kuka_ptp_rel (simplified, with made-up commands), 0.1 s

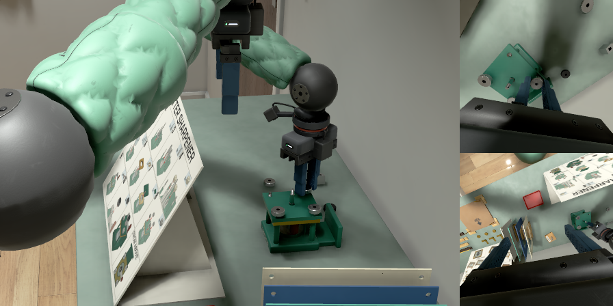R joints 101 37 -85 107 -79 99 -109, 723 -85 442, 0 0 -100, 0 100 0, 110. L joints 89 37 -107 81 91 -72 -7, 908 234 98, 0 0 -100, 78 63 0, 24. Torso joints 740. Camera 646 -1041 845, 8 88 -46, 100 -7 2

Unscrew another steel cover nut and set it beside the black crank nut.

L: PTP_REL {A1 -0.07, A2 0.00, A3 0.10, A4 0.05, A5 -0.11, A6 -0.03, A7 11.96}
L: GRIP(15.8)
